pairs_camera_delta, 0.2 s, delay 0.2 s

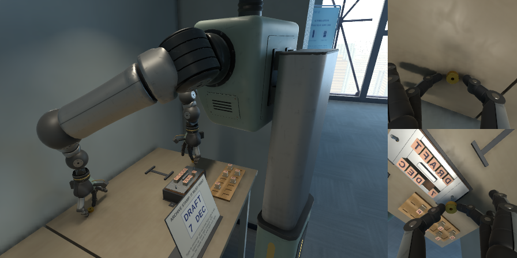R -2 146 1045, 3 93 37, -44 -32 84, 20, tips 0 -22 145, 23 77 145, 0 15 144, -23 78 145. L -433 330 892, 2 93 37, -6 37 -92, 39, tips 0 30 145, 23 -102 130, 0 -28 146, -23 -102 130. Base. Camera 1423, -3 -93 -37

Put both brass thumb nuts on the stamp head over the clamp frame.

R: position x=+0 y=+0 z=+0 grip=-14 thumb thumb_x=+0 thumb_y=+12 thumb_z=-4 index index_x=+0 index_y=+0 index_z=+0 middle middle_x=+0 middle_y=-16 middle_z=-7 ring ring_x=+0 ring_y=+1 ring_z=+0 | L: position x=-1 y=+0 z=-1 rotation rx=+0.3 ry=+0.0 rz=-0.1 grip=-21 thumb thumb_x=+0 thumb_y=-12 thumb_z=+0 index index_x=+0 index_y=+0 index_z=+0 middle middle_x=+0 middle_y=+11 middle_z=+0 ring ring_x=+0 ring_y=-1 ring_z=+0
